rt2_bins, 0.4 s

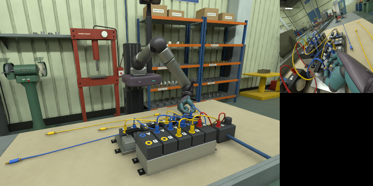R 602 94 895, 85 -1 -52, -2 -100 -1, 1, tips 16 36 106, 19 59 109, 7 45 62, -10 43 56, -22 42 51. Base. Camera 1193 -436 1212, -90 35 -25, 37 93 -3

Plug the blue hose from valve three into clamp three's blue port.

0 128 128 124 128 128 128 255 127 128 129 128 128 128 128 128 128 128 128 128 128 128 128 128 128 128
